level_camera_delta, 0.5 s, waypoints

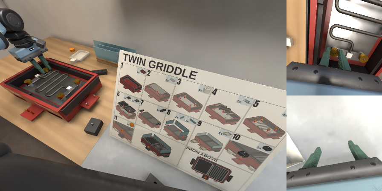R 483 313 -2, 0 100 1, 91 0 -42, 80. L -480 349 461, 1 100 1, -40 1 -92, 23. Base. Head 10 50. Camera 427, 0 77 64, 100 0 0

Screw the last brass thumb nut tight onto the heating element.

R500500500 L500500501501535500495 B500500500
